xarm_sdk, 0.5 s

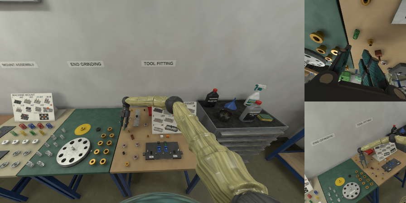R 830 43 963, -46 30 -83, -55 -84 0, 34. Base. Head -17 36. Camera 134 -26 1700, 78 -24 -58, -29 -96 0
arm.set_servo_cartesian([829.8, 42.8, 962.7, 179.8, 33.5, -33.3])
arm.set_gripper_position(255)
base.move(0.0, 0.0, 0.0)
head.move(-17.1, 35.6)

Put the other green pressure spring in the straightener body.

arm.set_servo_cartesian([838.5, 51.8, 952.8, 179.8, 33.1, -34.0])
base.move(-0.1, 0.0, 0.0)
head.move(-17.0, 35.6)
